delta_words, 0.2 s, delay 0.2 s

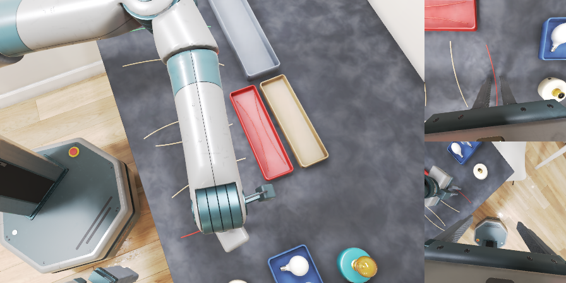R -178 507 -100, 0 100 0, -50 0 -86, 128. L -7 731 58, 0 100 1, 49 0 -87, 24. Camera 743, -4 95 32, 100 4 0

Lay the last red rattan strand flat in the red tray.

R right 0 tipaway 0 L right 0 tipaway 0 close 24
